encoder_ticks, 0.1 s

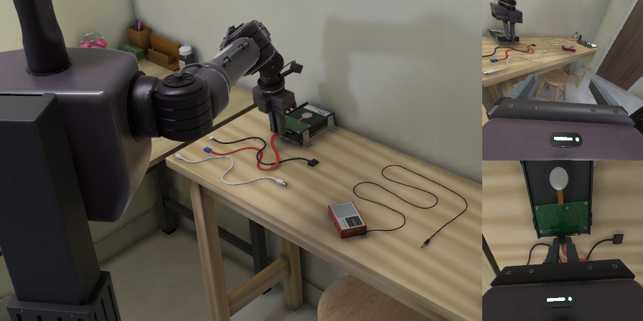R joints 87 13 -127 34 -61 24 -26, 669 -269 798, 8 -5 -100, -56 -83 0, 13. L joints 24 63 -64 104 -23 41 -142, 370 70 839, 3 -99 -17, -99 -5 15, 110. Torso joints 700. Camera -1105 -645 1879, 81 22 -54, 20 -97 -10
3039,2201,600,2431,1352,2320,1749,13,2319,2760,1317,3229,1787,2511,434,110,700

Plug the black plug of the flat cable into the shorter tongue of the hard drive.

3037,2196,597,2420,1349,2335,1744,35,2319,2760,1317,3228,1787,2511,434,110,700
